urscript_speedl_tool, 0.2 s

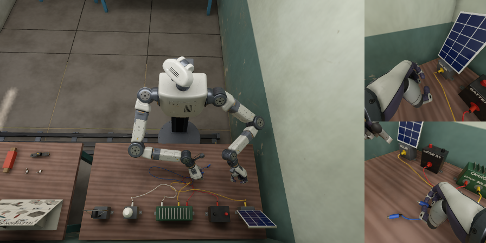R 190 1469 259, 42 90 13, 24 2 -97, 0, tips 18 35 107, 19 55 108, 6 45 62, -10 43 55, -22 42 50. L 410 1370 183, -11 82 -57, -98 0 19, 11, tips 17 -28 106, 18 -66 108, 7 -43 74, -10 -40 66, -22 -39 59. Base. Camera 1518, 3 91 41, 100 -4 0

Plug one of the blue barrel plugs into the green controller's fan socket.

speedl(in_tool([-0.085, 0.031, -0.069, -0.30, -0.01, 0.68]), a=5) # right
rq_move(255) # right
set_thumb([0.000, -0.009, 0.005]) # right
set_index([0.000, 0.005, 0.005]) # right
set_middle([0.000, 0.000, 0.000]) # right
set_ring([0.000, 0.000, 0.000]) # right
set_little([0.000, 0.000, 0.000]) # right
speedl(in_tool([0.000, 0.000, 0.000, 0.00, 0.00, 0.00]), a=5) # left
rq_move(224) # left
set_thumb([0.000, 0.000, 0.000]) # left
set_index([0.000, 0.000, 0.000]) # left
set_middle([0.000, 0.000, 0.000]) # left
set_ring([0.000, 0.000, 0.000]) # left
set_little([0.000, 0.000, 0.000]) # left
set_base([0.000, 0.000, 0.00])
